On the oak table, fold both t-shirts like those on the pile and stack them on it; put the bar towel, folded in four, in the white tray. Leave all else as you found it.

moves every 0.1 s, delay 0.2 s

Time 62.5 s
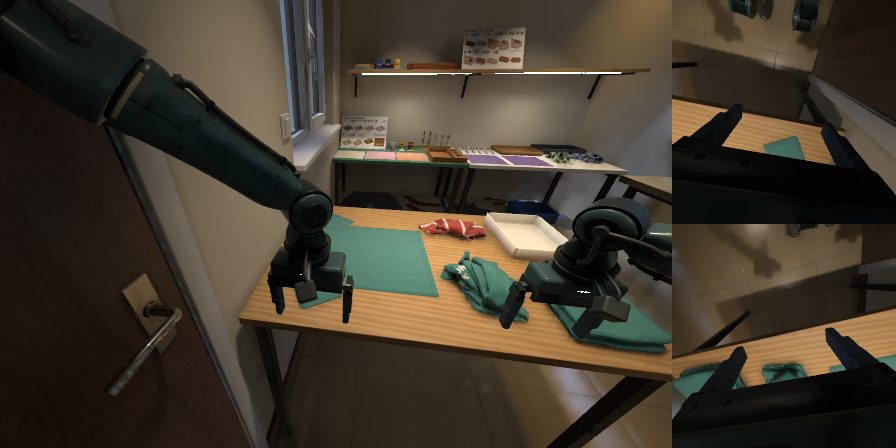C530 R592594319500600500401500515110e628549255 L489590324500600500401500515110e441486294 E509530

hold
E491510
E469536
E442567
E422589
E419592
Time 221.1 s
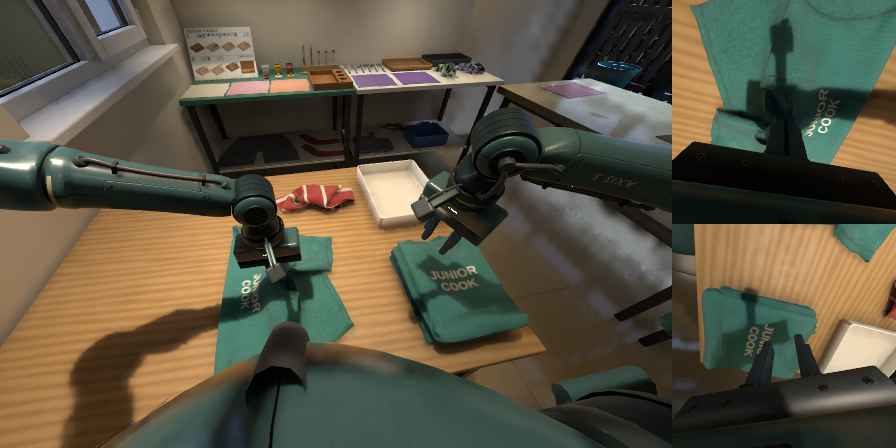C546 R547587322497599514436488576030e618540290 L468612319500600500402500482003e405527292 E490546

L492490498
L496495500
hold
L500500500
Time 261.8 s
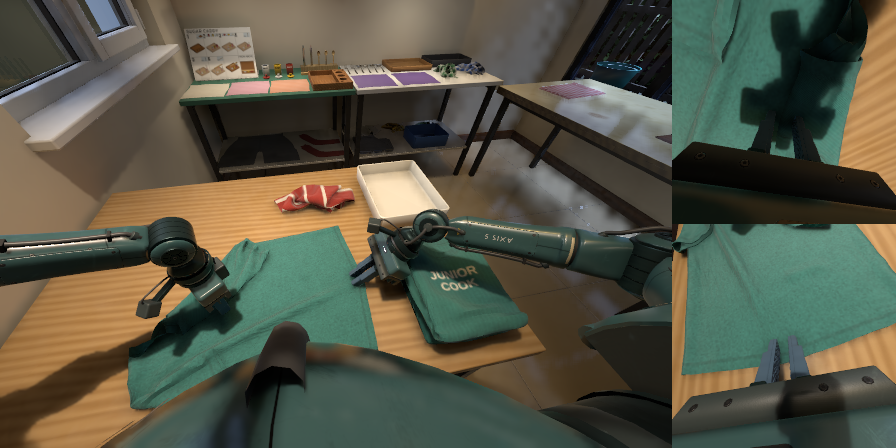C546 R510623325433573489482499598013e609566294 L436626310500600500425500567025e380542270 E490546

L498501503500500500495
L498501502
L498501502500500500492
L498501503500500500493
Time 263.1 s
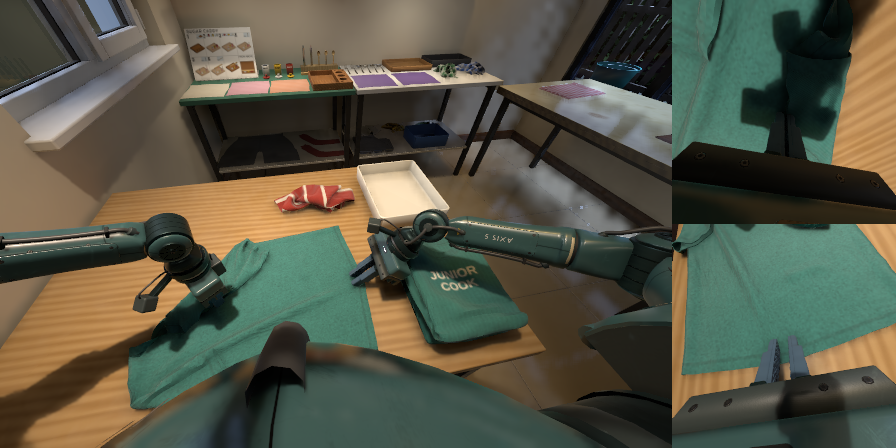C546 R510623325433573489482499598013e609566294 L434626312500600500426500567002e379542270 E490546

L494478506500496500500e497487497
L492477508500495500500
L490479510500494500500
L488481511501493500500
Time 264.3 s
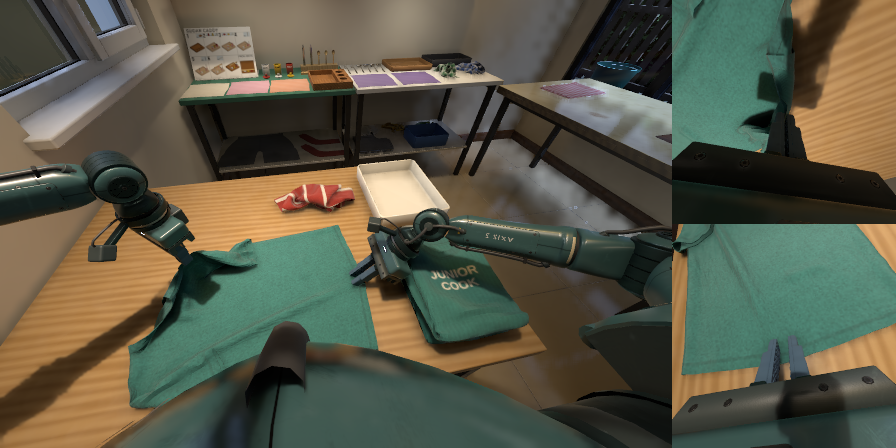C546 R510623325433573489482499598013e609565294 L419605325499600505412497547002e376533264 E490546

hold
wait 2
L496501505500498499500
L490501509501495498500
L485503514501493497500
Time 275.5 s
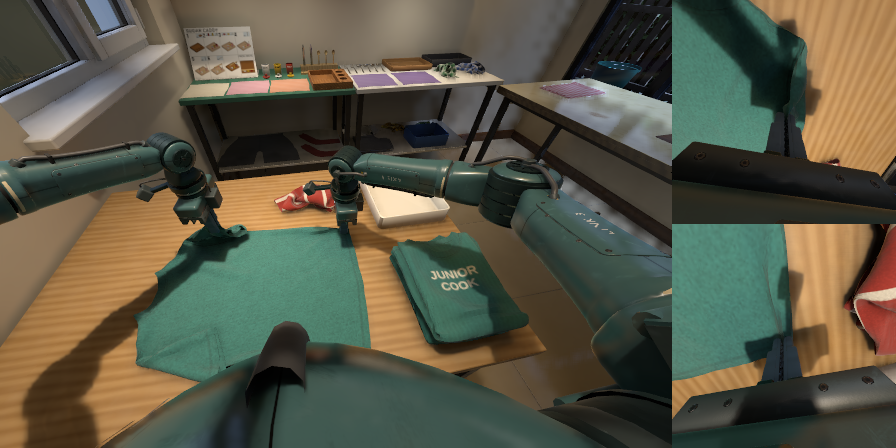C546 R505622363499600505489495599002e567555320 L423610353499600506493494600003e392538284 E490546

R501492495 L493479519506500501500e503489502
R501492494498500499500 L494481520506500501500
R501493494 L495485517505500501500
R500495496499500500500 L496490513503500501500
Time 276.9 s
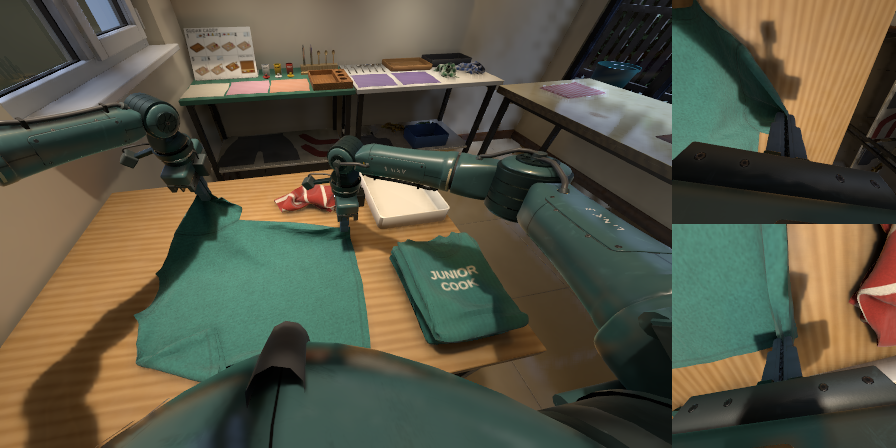C546 R506616359500600500489500599002e568553320 L419595365496598520494479598003e393532285 E490546

R502495490506500501500 L500485469498504500500
R502496489506500501500 L500488466498505501500e483490481
R502497489506500501500 L501492466498505501500
R502498489507500501500 L501497465499506501500
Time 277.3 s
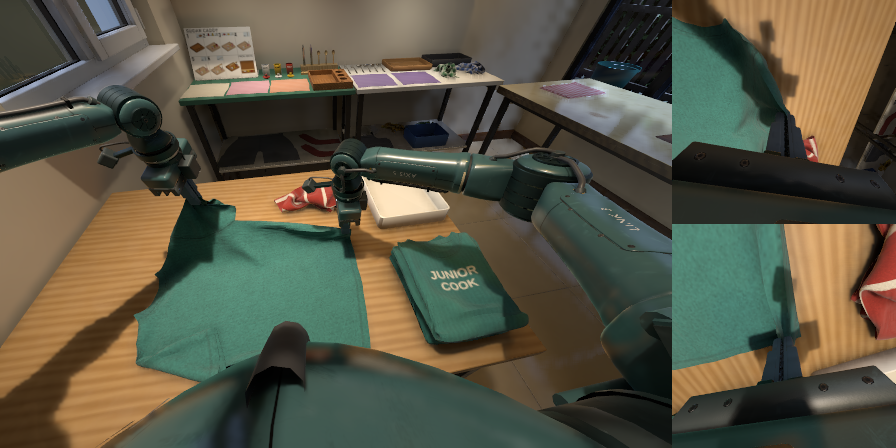C546 R506614356499600508489492599002e573552319 L419589354497598519499481598003e387529279 E490546

R501499489509500502500 L501501465500507501500
R501501489510500502500 L502505465500508502500
R501502489510500502500 L503508465500508502500
R502503490510500502500e510499497 L503510466501508502500e486502478
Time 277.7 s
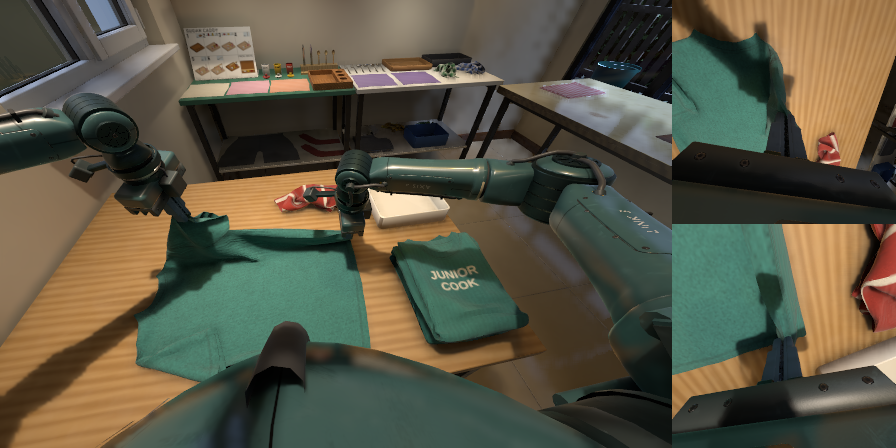C546 R507614351496598520490480597002e579552318 L420588338497598519509482598003e379527269 E490546

R501504491510500502500 L502512467502509501500e488503477
R501504492509500501500 L502515470502510500500
R501505492508500501500 L502520472503510500500
R501506493508500501500 L502524474504510499500
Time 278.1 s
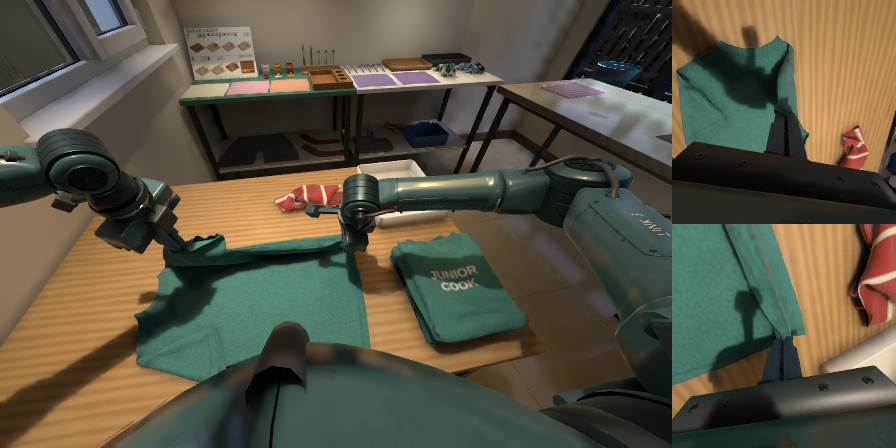C546 R508615346494594535490465593002e583552316 L421593323497598521522480595003e373529258 E490546

R501507494509500502500 L502527476504510499500
R500507494509500502500 L502529480504510499500
R500507495508500501500 L503530483503510499500
R500507496507500501500 L503531486503509499500
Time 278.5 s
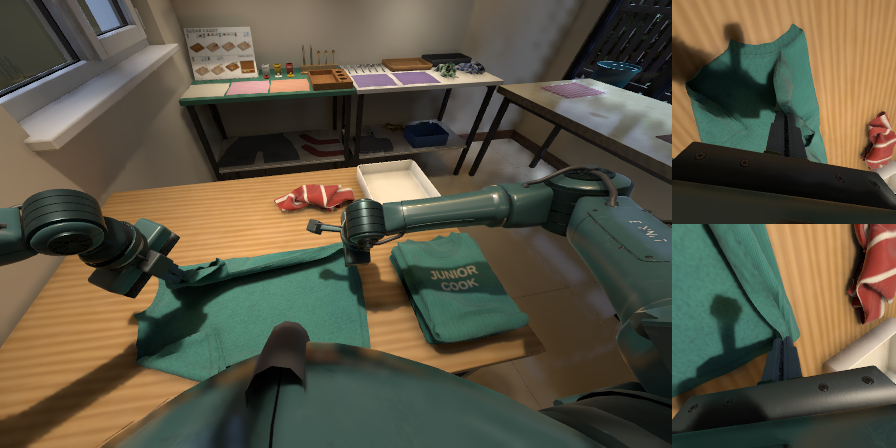C546 R508618343492588546492453588002e586555315 L422604312502596527536474590003e369534248 E490546

R500508496507500501500 L502531488504507499500
R500507497506500501500 L501526492503505499500
R499504497504500501500 L501519495502504499500
R499502499 L501511498
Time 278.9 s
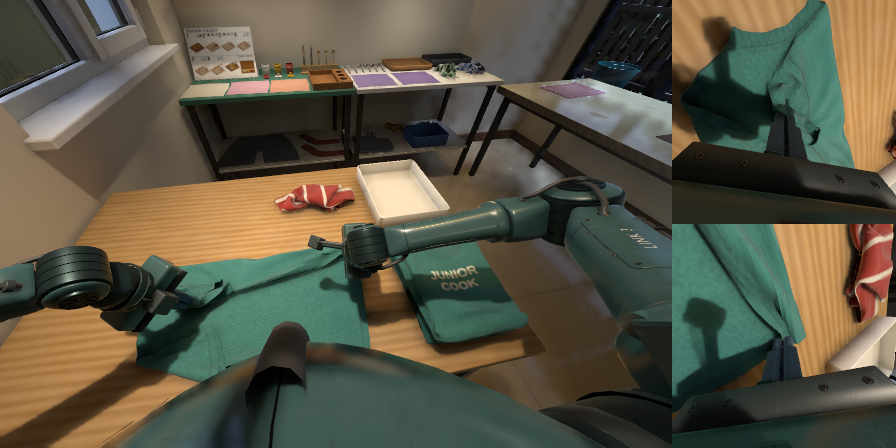C546 R508621341490582556492444582002e586558313 L423617306507595531546469583003e367539242 E490546

L500504499500501500500
hold
hold
hold
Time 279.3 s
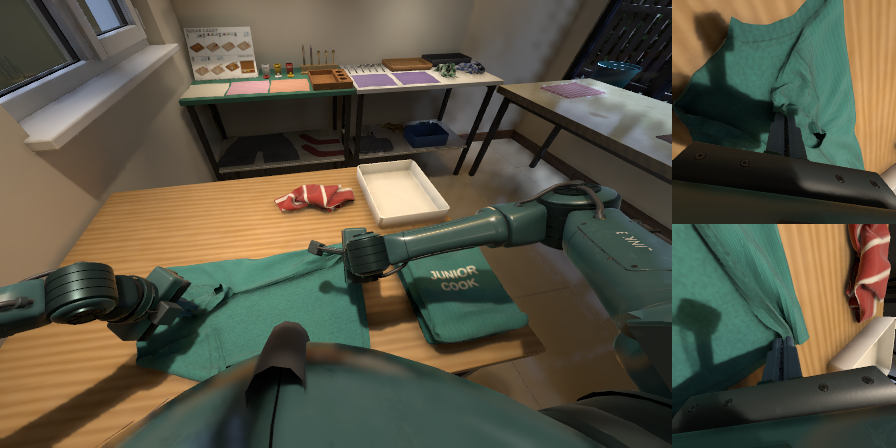C546 R508622341490581558493442581002e586560313 L424621305508594532549468581003e367541242 E490546

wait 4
R500498502499500500500 L502491504499497501500e501495507
R500495504496500499500 L504481509498494501500e503490514
R499492506493500499500 L506473515496491501500
R498491507491500498500 L506468521495489500500
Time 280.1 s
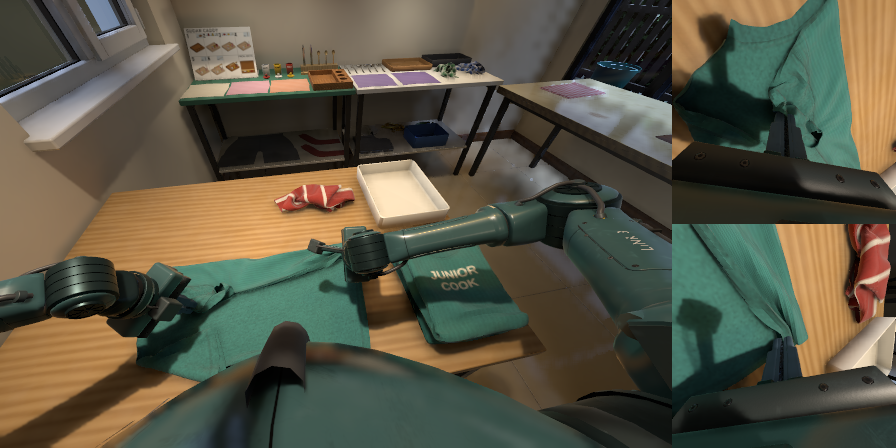C546 R508621342490582556493443582002e586560313 L424619307507595532546469583003e367541243 E490546

R498492508490500498500 L504468525494488500500
R499492509489500498500 L502470527495487500500
R499493510489500498500 L500472531496488500500
R498493511488500498500 L499473535496488500500
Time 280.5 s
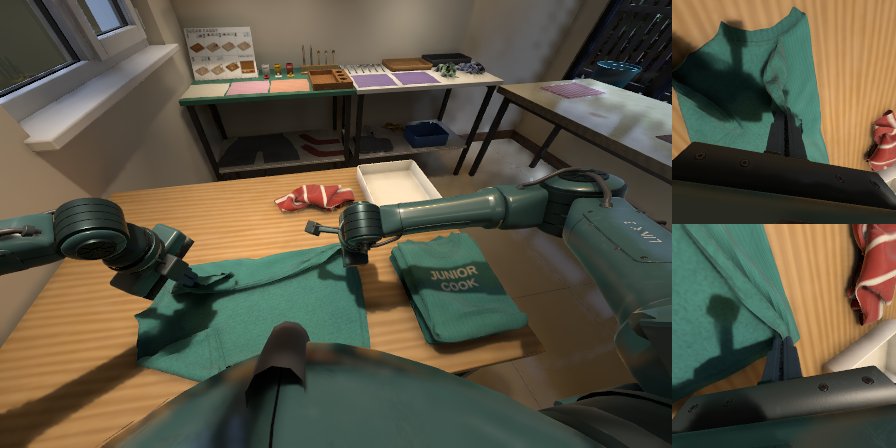C546 R507618345492589544491455589002e584555315 L426605316501597525531476592003e370535253 E490546

R498494511487500498500 L497477538496488500500
R499496511488500498500 L497483540497489499500e518490528
R499498511489500498500 L496491541499490499500
R498500511489500498500 L496498543502490499500
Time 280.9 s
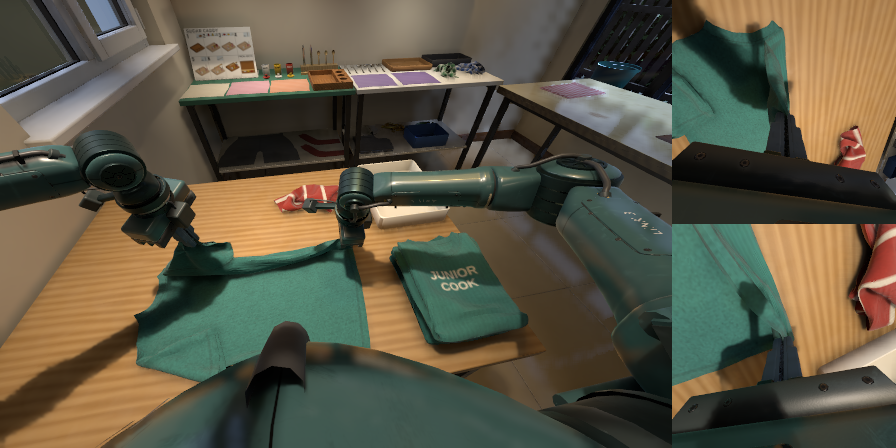C546 R506615349495596527490472596002e581552317 L425595332498598518514482597003e376530265 E490546

R499502511490500498500 L496503544503491499500
R499503511491500498500 L496507545504492500500
R499503512492500499500 L496510543506494500500e519507521
R499504512493500499500 L495513540507495500500e517507517
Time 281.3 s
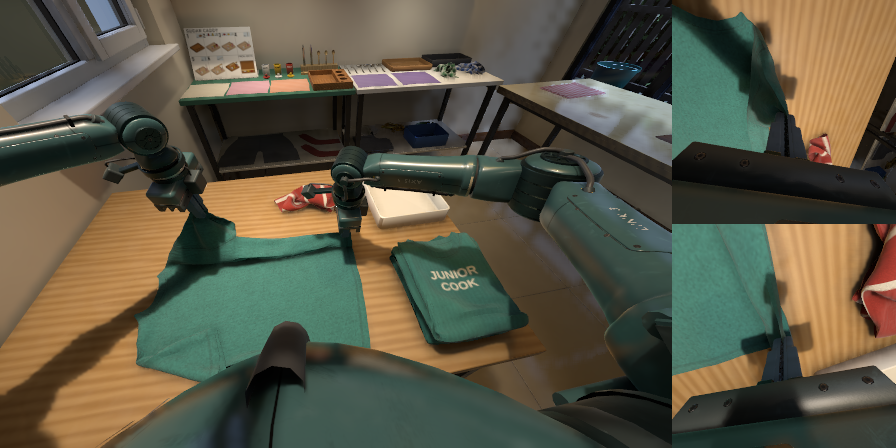C546 R506615354498599511489488599002e576551319 L423594351497598520499480598003e384530276 E490546

R500506511495500499500 L495521537509497501500e516512516
R499508510497500499500 L496528533510499502500
R499508508498500499500 L497527525508500501500
R499506505 L498521517506501501500
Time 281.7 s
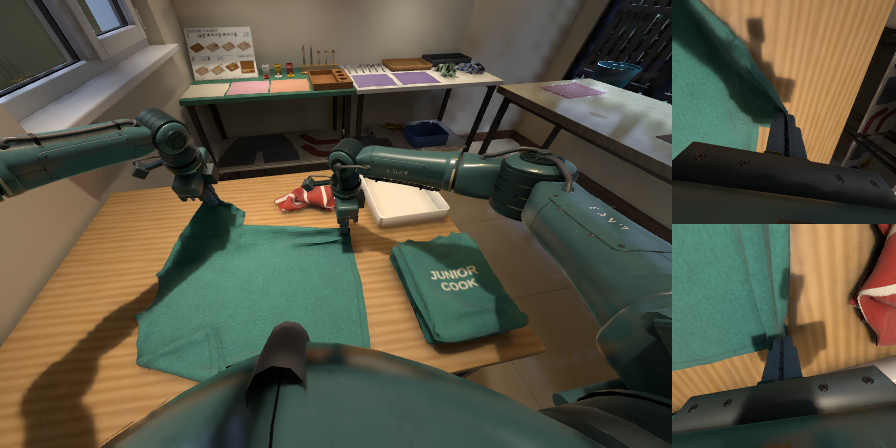C546 R505617360499600502489498599002e569552320 L422601368494595530493470595003e393533284 E490546

R501504502 L499512509504501501500
hold
R500500500
R500500500499500500500
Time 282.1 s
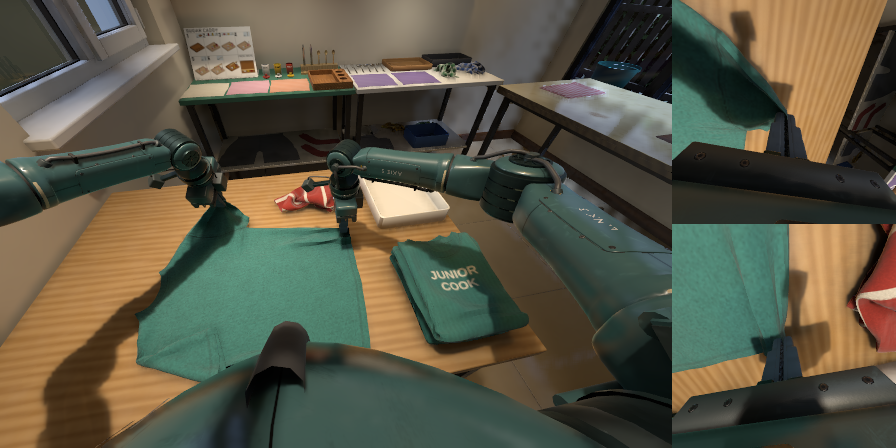C546 R505619361500600501489499599002e566553320 L421608374493593536494463593003e396539287 E490546

hold
hold
R499498499 L500493496499500500500
R500495497 L501485490497500499500
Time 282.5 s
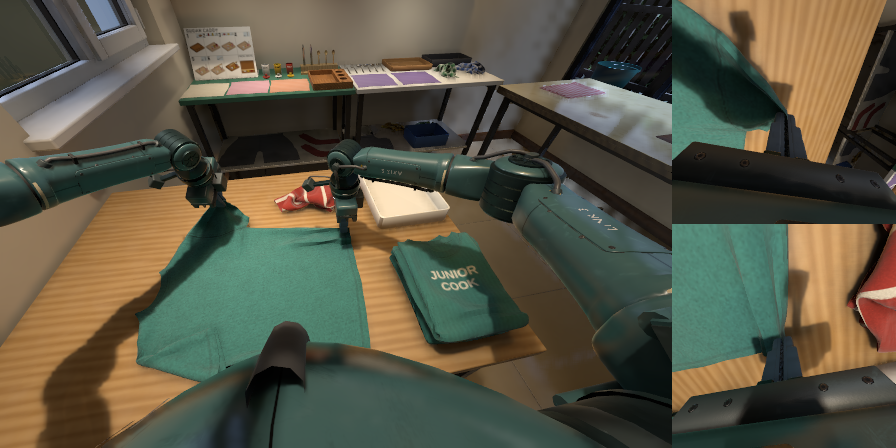C546 R505619362500600500489500599002e566553320 L421608374493593537495463593003e396539287 E490546

R500493494501500500500 L502477483494500499500
R501492493 L502474477492500499500
R501493492502500500500 L502476474492500499500
R501494491503500501500 L502481472493501499500e489485489
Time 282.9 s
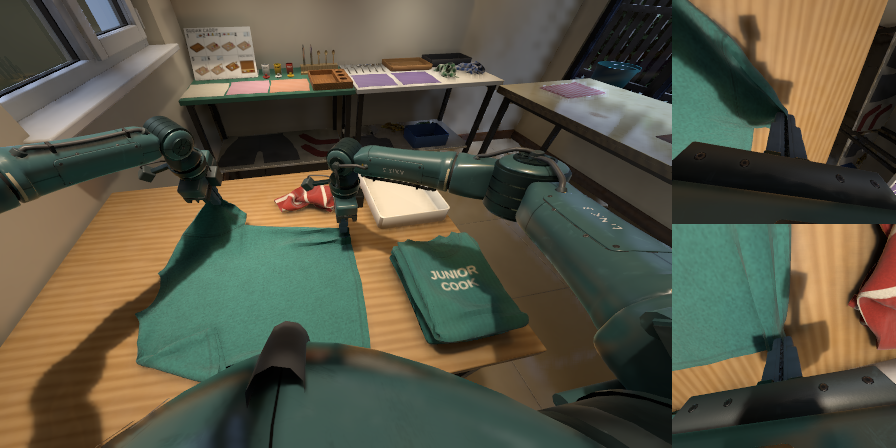C546 R505617360500600501489499599002e567552320 L421601369494595531494469595003e394536285 E490546

R501495491504500501500 L503484469494502499500
R502495491506501501500 L503486466495503500500
R502496490507500501500 L504490464496503500500
R502497489507500502500 L504493463496504500500
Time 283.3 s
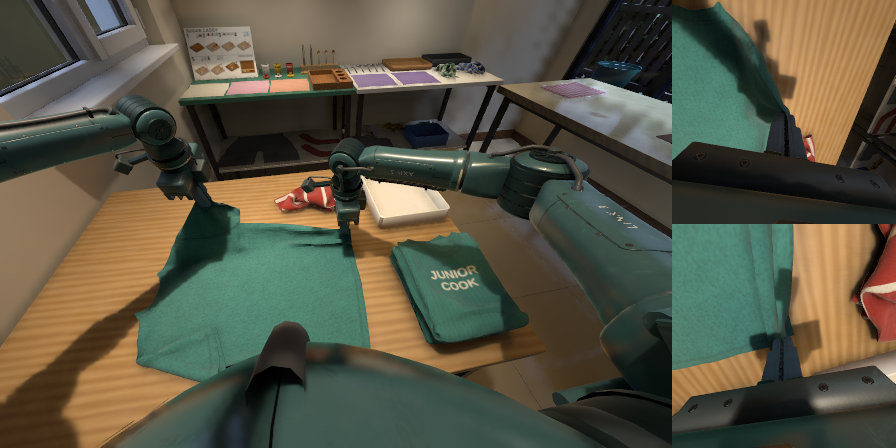C546 R506615356499600507489493599002e572551320 L423592356496598522496478597003e388530280 E490546

R501499488509500502500 L504498464497505501500
R501501488510500502500 L504503465499506501500e486496481
R501503488511500502500 L504508466501507502500
R501503488511500502500 L504511467501508502500
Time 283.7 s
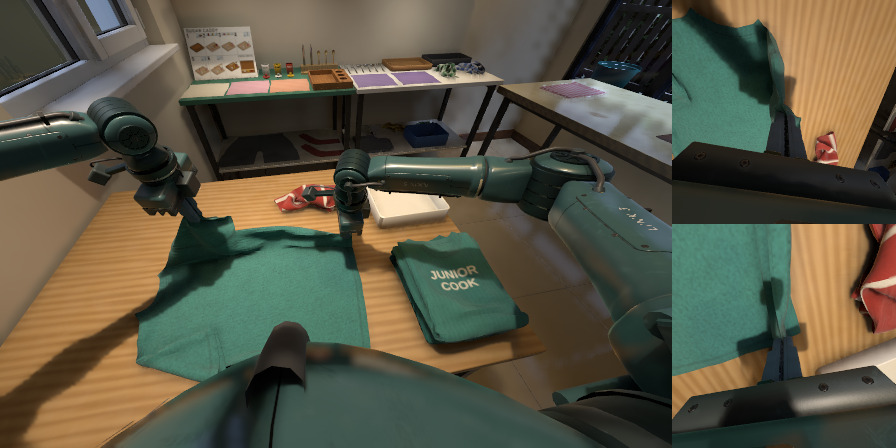C546 R506614351496598520490480597002e578551318 L425590340497598518503482598003e381528272 E490546

R501504489511500502500 L503515468501508501500
R501505491511500501500 L503517470502508500500
R501505491510500501500e503503498 L503520472504509500500
R501506491509500502500 L502524475504510500500
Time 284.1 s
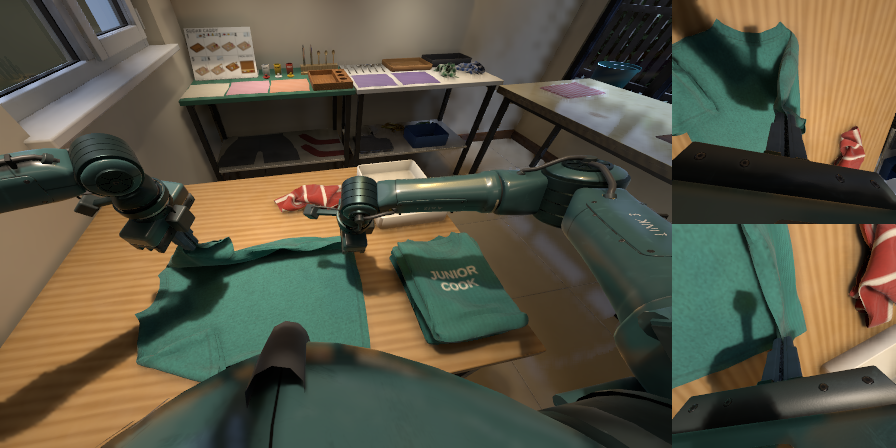C546 R507615346494593536491464593002e583552316 L426596325497598521515480597003e376529263 E490546

R500507492509500502500 L502527478504510499500
R500508493509500502500 L502528481504510499500
R501509494509500501500 L501531484504509499500
R501508495509500501500 L501531487504508499500
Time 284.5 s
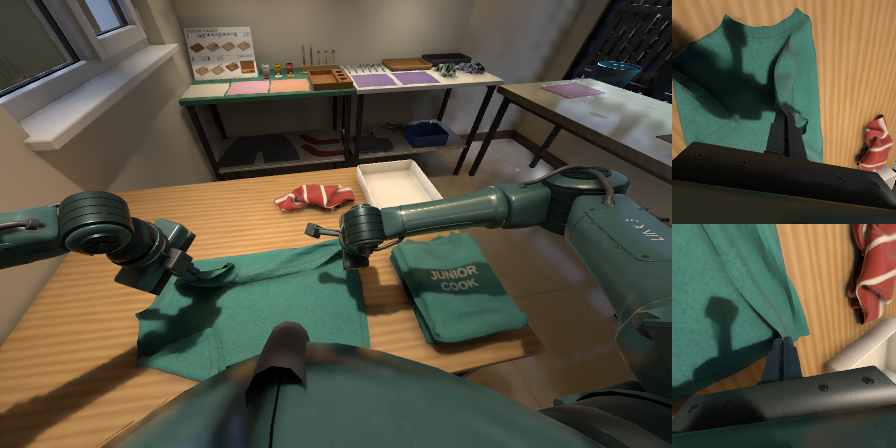C546 R507618342491587549492451587002e585554315 L427607315501596527528473592003e371535255 E490546

R500507496507500501500 L501526491503507499500
R500505498505500501500 L501519495502505499500
R500503499 L500510498
hold
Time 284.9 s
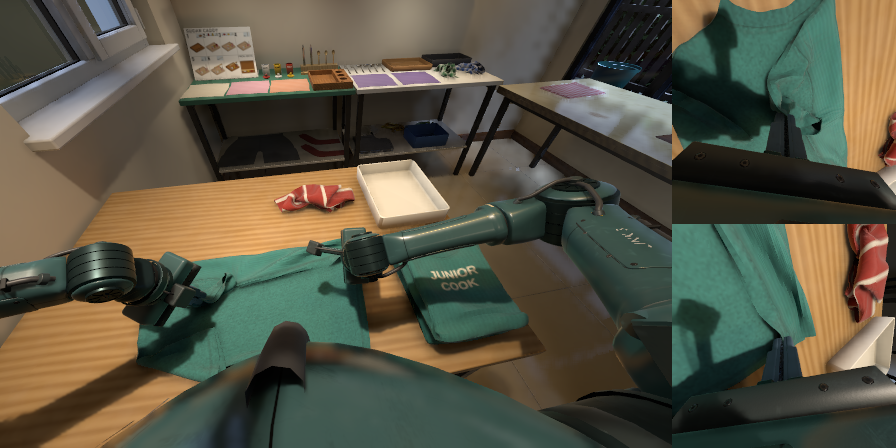C546 R507621340490581558493441580002e585559314 L428619310506595532539469587003e369540249 E490546

L500500500
hold
R500500500
hold
R500499500 L500499501
R500497502498500500500 L500491504499498500500e501494504
R500494505495500499500 L500482509498495501500e503489510
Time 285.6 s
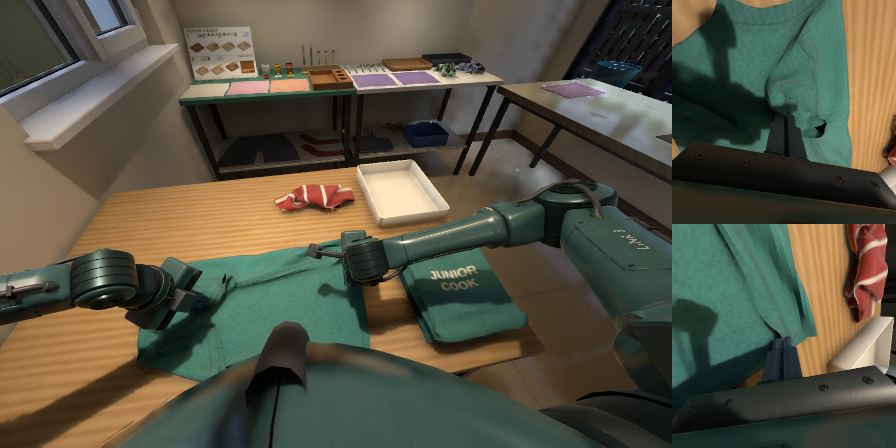C546 R507622340490580559493440580002e585559313 L428620309506595532539468586003e369541249 E490546

R500491509492500498500 L500473516496492501500
R499488511489500498500 L500468523494490500500
R499488512488500498500 L500468527494489500500
R499490512487500498500 L499470530495490501500
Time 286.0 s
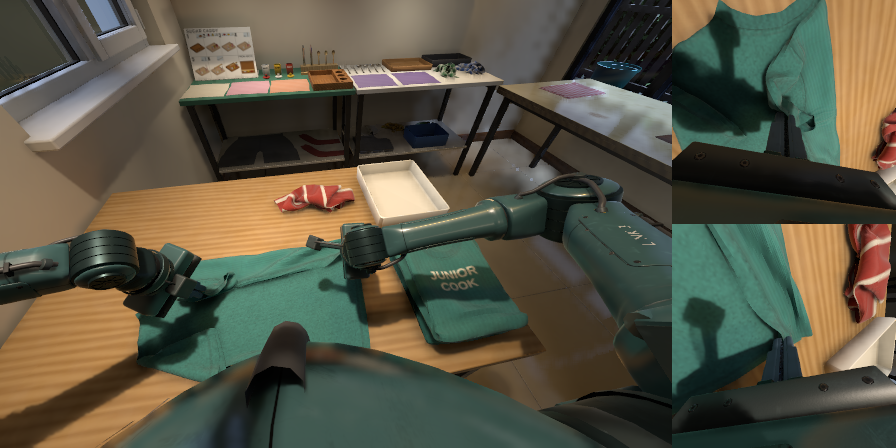C546 R507620342491584554492446584002e585557314 L428613313504596529533471590003e370538253 E490546

R499492512487500498500 L498473535496490501500
R498492513487500498500 L498476538496491500500
R498494514487500498500 L497481540497491500500e518488526
R499497514487500498500 L496488541497491500500
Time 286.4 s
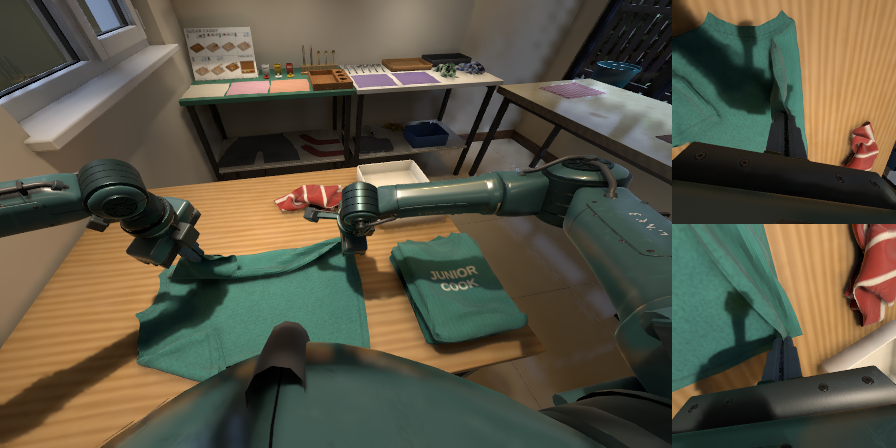C546 R507615347494593536491463592002e583551316 L427600327499598522518479596003e375532263 E490546

R499500515487500498500 L496496543500491499500
R499502516488500498500 L496503545503491499500
R498504516489500498500 L495509544504491499500
R498507516490500498500 L495513543505492499500
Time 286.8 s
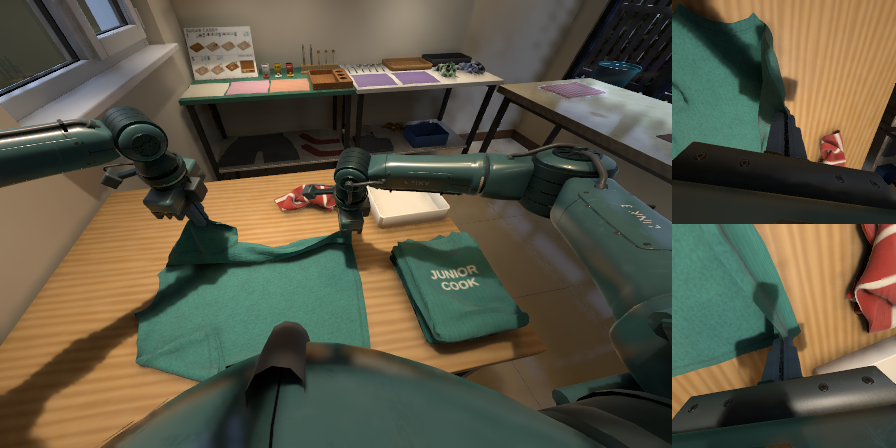C546 R506613354497598517490483598002e577549319 L426594345497598518505483598003e384529275 E490546

R498510516493500498500 L495520540508495500500e518511518
R499512514496500499500 L495526535510498502500
R499511511 L495525526509500502500
R500509508499500500500 L496521517507500501500
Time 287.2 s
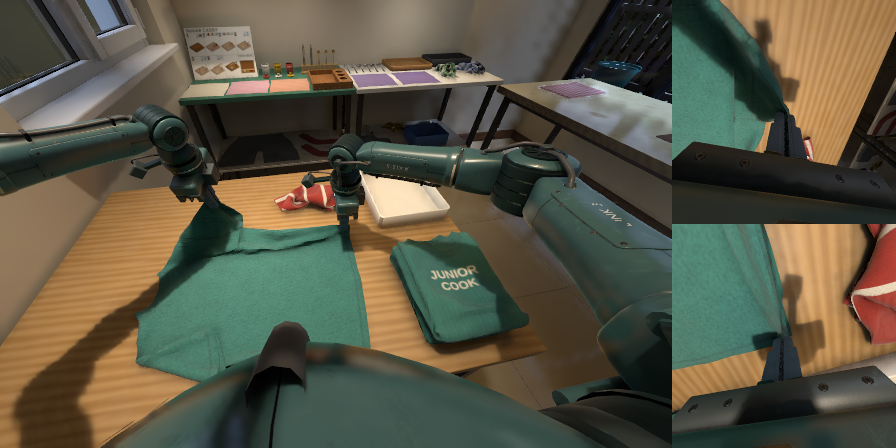C546 R505616361499600502489498599002e568551320 L424599364496597524494476597003e393533284 E490546

R500505504 L498513508
hold
R500500500 L500500500
hold
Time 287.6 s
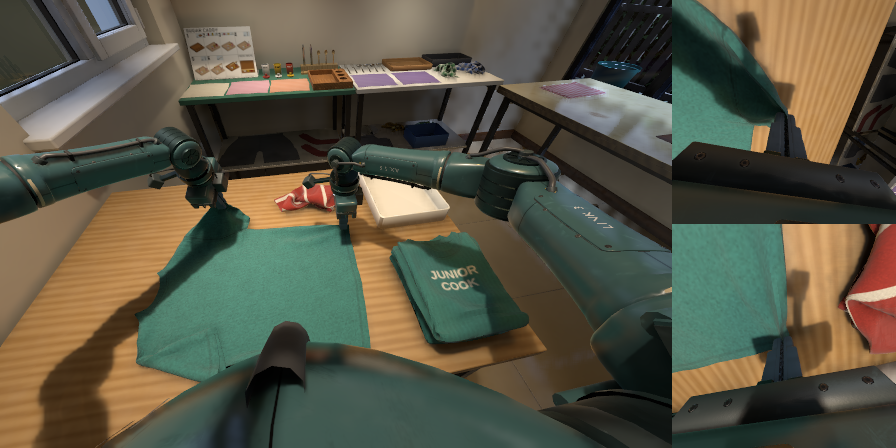C546 R505620365500600500489500599002e564552321 L422608372494594533494466594003e396538287 E490546

hold
hold
R500497498 L501494495499500500500
R500493496 L502488489497500500500
R501489493501500500500 L503482481494500499500
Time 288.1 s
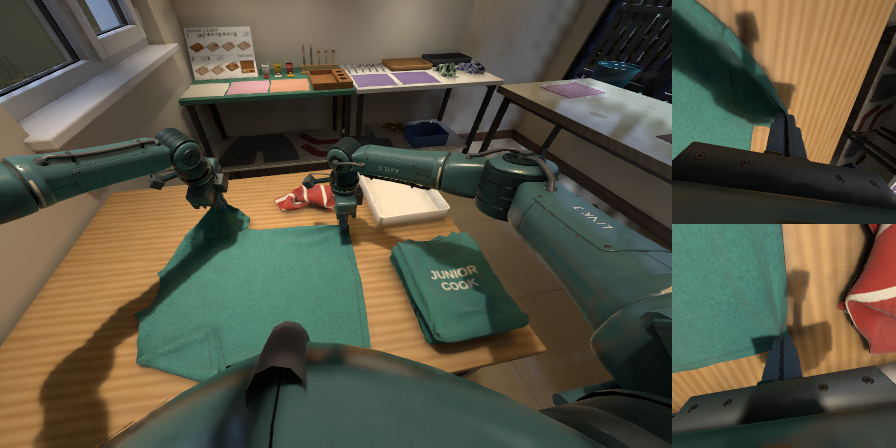C546 R505620365500600500489500599002e564553321 L422608372494594533494467594003e396538287 E490546

R502488490 L503479475493500499500
R501490488502500500500 L504481472493501499500
R501492487503500501500 L504485470494502499500e489487490
R501493485505500501500 L504488468495502500500
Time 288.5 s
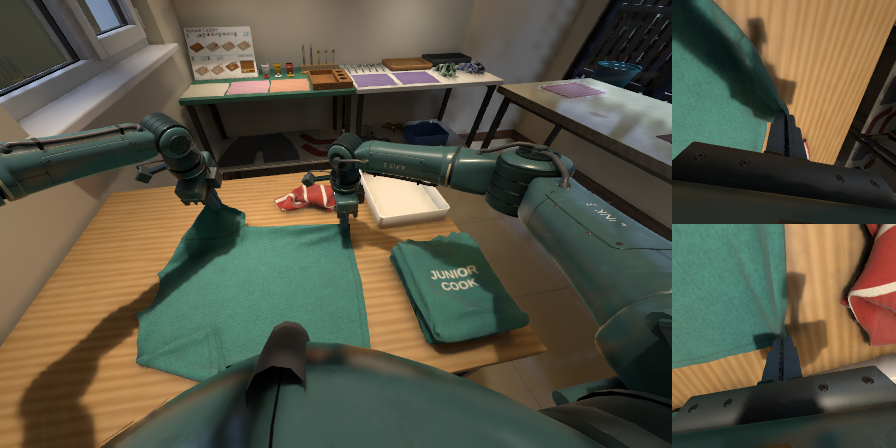C546 R505615361500600502489498599002e567551321 L424600363495597526494474596003e392534284 E490546

R502493484507500501500 L503489466496503500500
R501495483509500502500 L503493466496505500500
R501498484509500502500 L503497466497505500500
R502501485510500502500 L503502466498506501500
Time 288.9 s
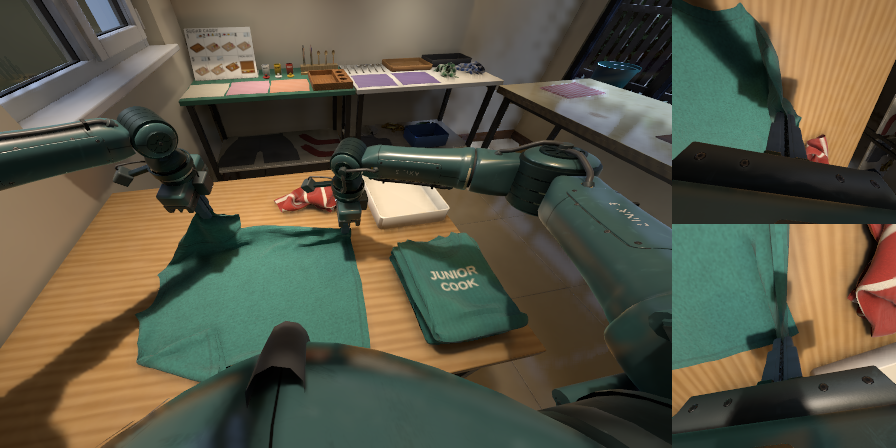C546 R506612354498599511489488599002e574549320 L425595348497598519498481598003e386530278 E490546

R502503485512500502500 L503506466499508502500
R502504485512500502500e511500496 L503510468499508501500e489500484
R501505485512500502500 L503514470499508501500
R501506487512500502500 L503517472500509501500
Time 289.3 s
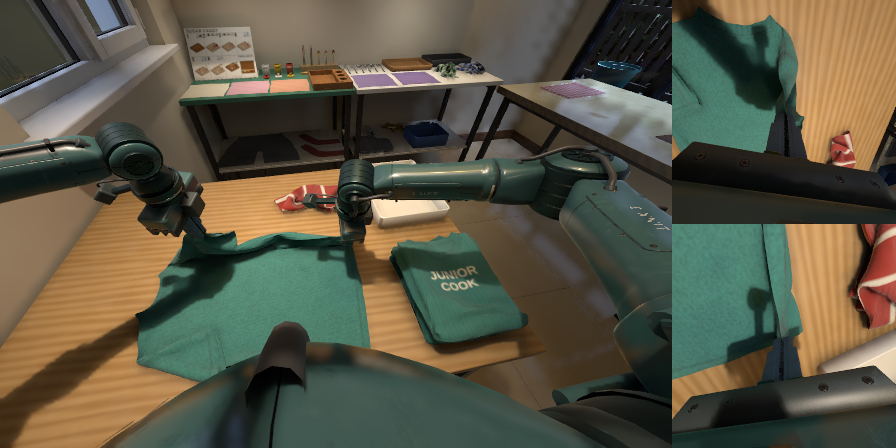C546 R507613347495596528490472595002e581549317 L427596333497598517509483598003e380530270 E490546

R501508488511500502500 L503521473500509500500
R501509489510500502500 L502524476500508499500
R501510490510500502500 L502527479500508499500
R501511491510500501500 L501529482500508499500
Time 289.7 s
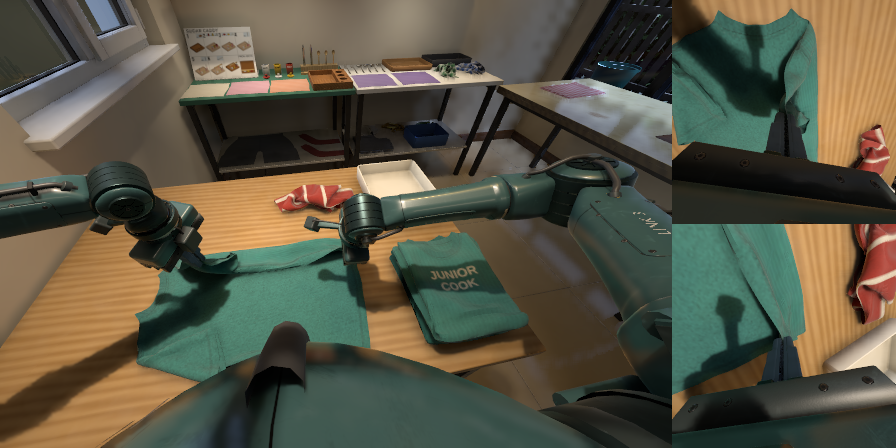C546 R507616341492589544491455589002e584551316 L428604321498598518521483596003e375532263 E490546

R501511492509500501500 L501529486500507498500
R500510494507500501500 L501525490500505498500
R500507497506500501500 L501518494500504499500
R500504498 L500510497
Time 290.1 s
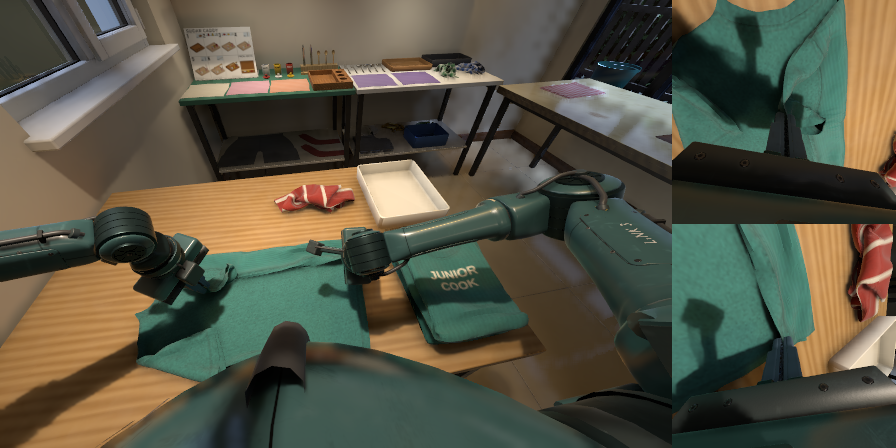C546 R508620338490582556493443582002e585556314 L429617314503598518531482593003e373538259 E490546

hold
R500500500 L500500500
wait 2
R500500498 L500500498501501500500
R501500495 L500501495503502500500
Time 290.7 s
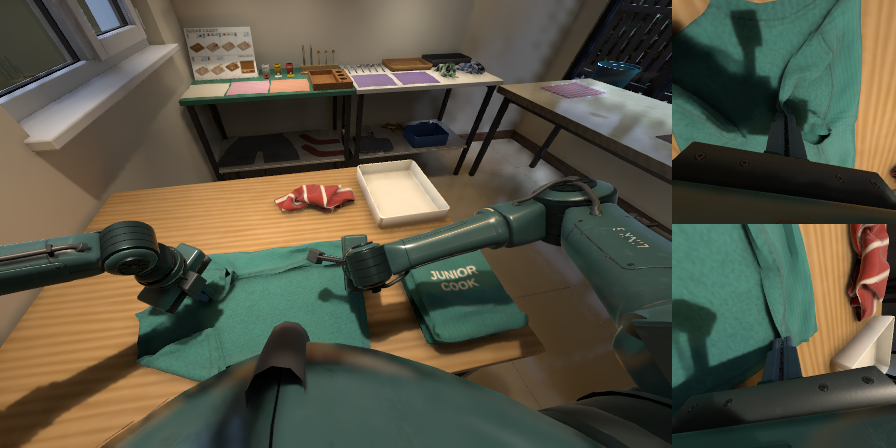C546 R508622337490580559493440580002e585559314 L429620313504598518534482592003e373540258 E490546

R501501491 L500502492504503500500
R501501490 L500502491504504499500
R501500492 L501502492504504499500e496497491
R500500494 L501501494503503500500e497499493
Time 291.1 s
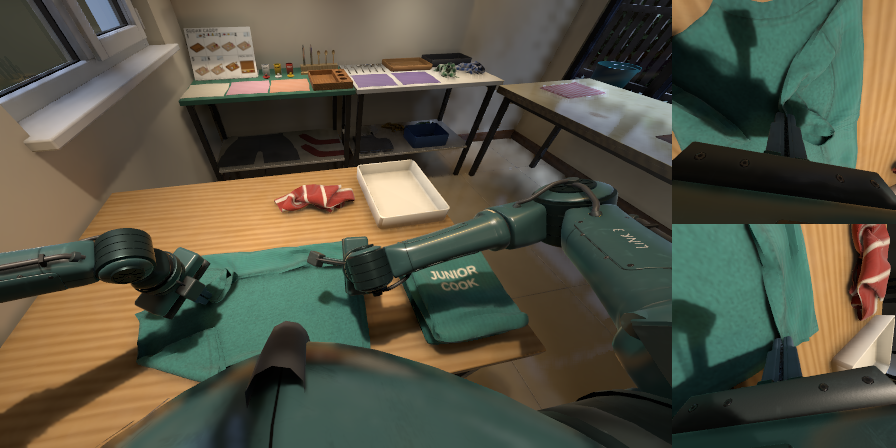C546 R508622335490580559493440580002e585559314 L429621311504598521536479591003e371541256 E490546

Le498501496
R500500499
L500500500
hold
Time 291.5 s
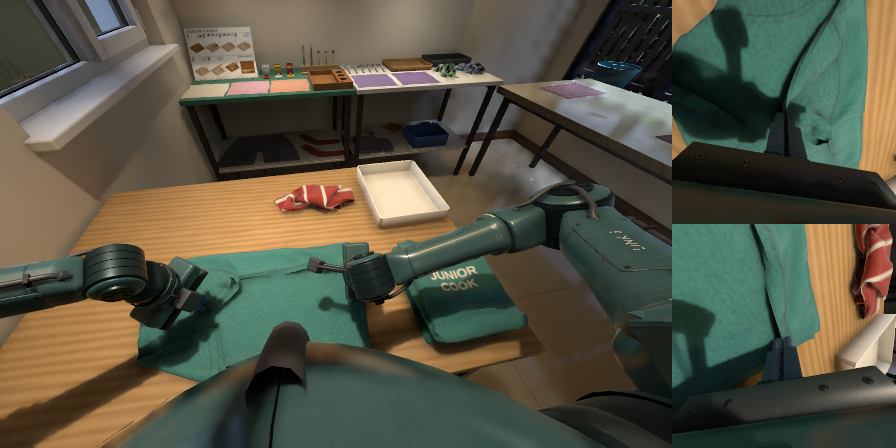C546 R508622332490580559493440580002e585560313 L429622308506597525540475588003e370541253 E490546

hold
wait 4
R500500500500500500510 L500500500501500500510
R500500500500500500506 L500501500501500500506
R500500500500500500514 L500501500500500500514
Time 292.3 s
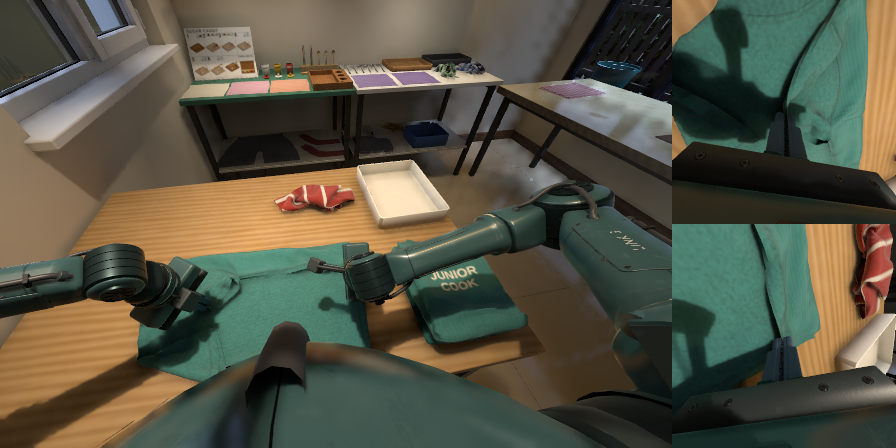C546 R508622332490580559493440580003e585560313 L429622308506597525540475588003e370541253 E490546

L500501500
R500500500500500500519 L500501500500500500516
hold
hold
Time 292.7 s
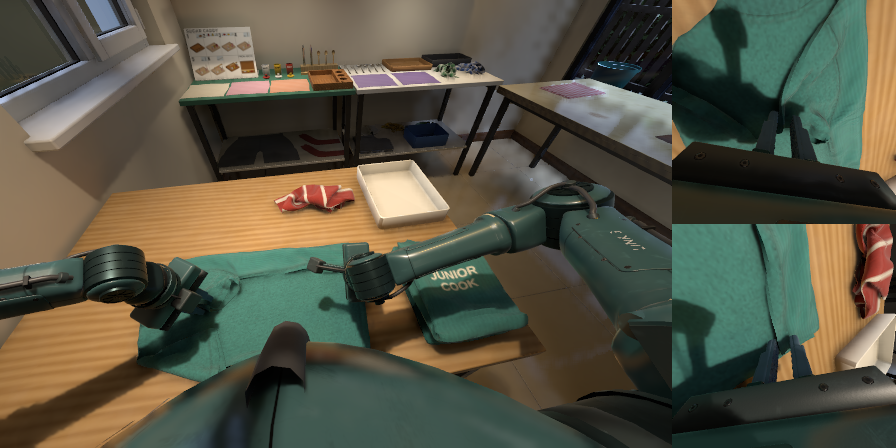C546 R508622332490580559493440580022e585560313 L429622308506597525540474588023e370541253 E490546

hold
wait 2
R501492494 L499489498500500500503
R502482488499500500503 L498479495500501500505
R503477483498500500500 L499475492499503501500
